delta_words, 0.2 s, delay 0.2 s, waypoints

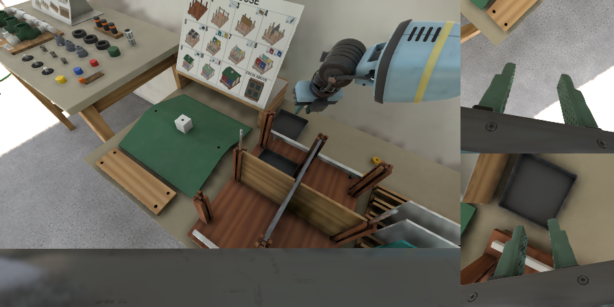R 226 420 453, -2 93 36, 100 0 5, 26. L -410 209 243, -1 100 -1, 2 -1 -100, 50. Base. Head 0 56. Camera 1313, 0 82 57, 100 0 0

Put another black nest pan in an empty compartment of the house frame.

R right 21 away 20 cw 17 L right 0 B500500500 E498500
